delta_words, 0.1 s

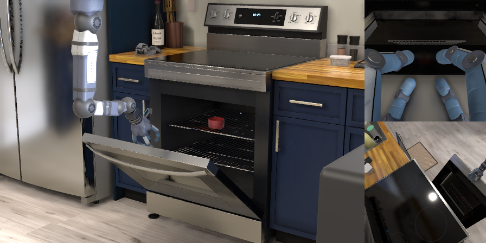R -154 746 2711, 35 81 47, 22 41 -88, 47, tips 0 -32 147, 32 0 147, 1 31 146, -31 -1 147. Base. Camera 1342, 0 23 97, 100 0 0

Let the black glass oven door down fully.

R left 23 down 37 near 30 tipnear 1 tipleft 1 open 2t500500500i500500500m498502500r498502500 B500500500
